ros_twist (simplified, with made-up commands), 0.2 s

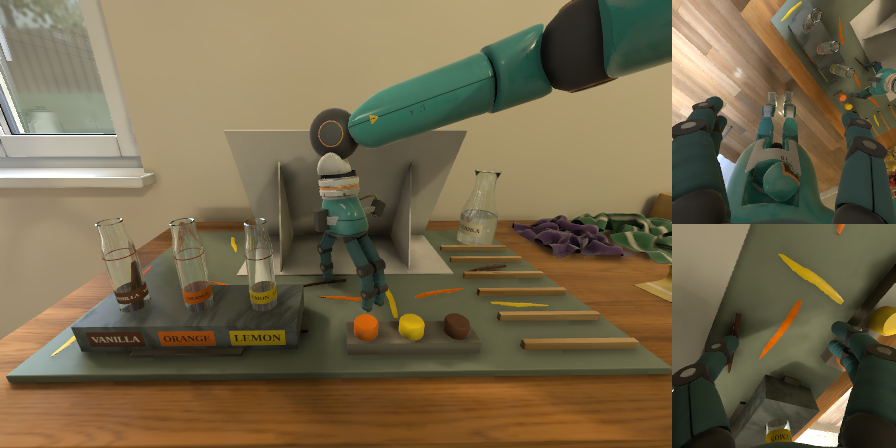R 421 -350 41, -15 2 -99, -97 18 15, 103, tips 0 -60 145, 12 60 147, -12 59 146. L 439 -21 429, 1 0 -100, 0 -100 0, 126, tips 0 75 145, 12 -74 147, -12 -74 147. Base. Head -46 21. Camera 173 -66 292, 65 -67 -36, -72 -70 0

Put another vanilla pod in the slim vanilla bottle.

right_twist: {linear: {x: -0.004, y: -0.003, z: 0.000}, angular: {x: 0.00, y: 0.00, z: 0.00}}
right_gripper: {position: 0.103}
right_thumb: {thumb_x: 0.000, thumb_y: 0.000, thumb_z: 0.000}
right_index: {index_x: 0.000, index_y: 0.000, index_z: 0.000}
right_middle: {middle_x: 0.000, middle_y: 0.000, middle_z: 0.000}
left_twist: {linear: {x: 0.000, y: 0.000, z: 0.000}, angular: {x: 0.00, y: 0.00, z: 0.00}}
left_gripper: {position: 0.126}
left_thumb: {thumb_x: 0.000, thumb_y: 0.000, thumb_z: 0.000}
left_index: {index_x: 0.000, index_y: 0.000, index_z: 0.000}
left_middle: {middle_x: 0.000, middle_y: 0.000, middle_z: 0.000}
cmd_vel: {linear: {x: 0.000, y: 0.000}, angular: {z: 0.00}}
head: {pan: 0.00, tilt: 0.00}
